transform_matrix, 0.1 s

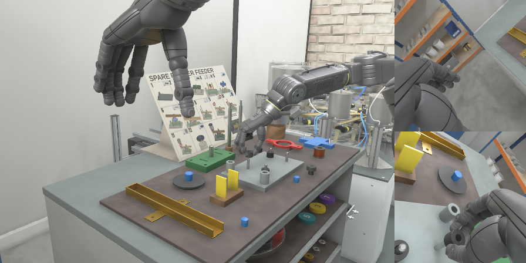R 499 -59 75, 4 4 -100, 64 77 6, 14, tips 12 26 104, 20 53 105, 5 53 104, -8 35 47, -18 35 43. L 300 454 324, 0 0 -100, -100 0 0, 81, tips 13 10 103, 18 -89 104, 3 -90 105, -11 -90 102, -24 -88 86. Base. Camera 29 688 397, 64 -71 -29, -75 -67 0
right matrix: -0.769 0.639 0.036 0.499 0.640 0.767 0.042 -0.059 -0.001 0.055 -0.998 0.075; gripper: 0.014; thumb: 0.012 0.026 0.104; index: 0.020 0.053 0.105; middle: 0.005 0.053 0.104; ring: -0.008 0.035 0.047; little: -0.018 0.035 0.043
left matrix: 0.001 -1.000 -0.004 0.300 -1.000 -0.001 0.001 0.454 -0.001 0.004 -1.000 0.324; gripper: 0.081; thumb: 0.013 0.010 0.103; index: 0.018 -0.089 0.104; middle: 0.003 -0.090 0.105; ring: -0.011 -0.090 0.102; little: -0.024 -0.088 0.086
base: 0.000 0.000 0.000

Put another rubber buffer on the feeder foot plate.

right matrix: -0.769 0.638 0.047 0.499 0.640 0.768 0.037 -0.057 -0.012 0.058 -0.998 0.070; gripper: 0.000; thumb: 0.014 0.044 0.097; index: 0.018 0.042 0.101; middle: 0.004 0.045 0.101
left matrix: 0.001 -1.000 -0.004 0.300 -1.000 -0.001 -0.001 0.454 0.001 0.004 -1.000 0.324
